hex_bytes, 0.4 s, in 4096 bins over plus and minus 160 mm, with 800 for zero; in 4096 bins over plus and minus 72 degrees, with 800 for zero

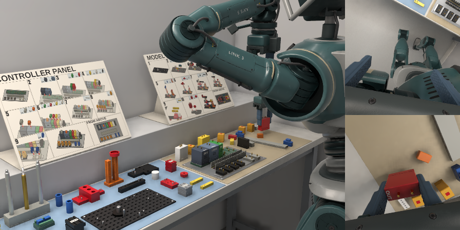R 418 555 1829, 0 100 0, -82 -1 -57, 51. L 243 221 1140, 0 100 0, 53 0 85, 110. Base. Camera 1416, 0 28 96, 100 0 0

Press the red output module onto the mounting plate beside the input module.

8FFB935A580A7FB9D29F2800800800800800800000800800800
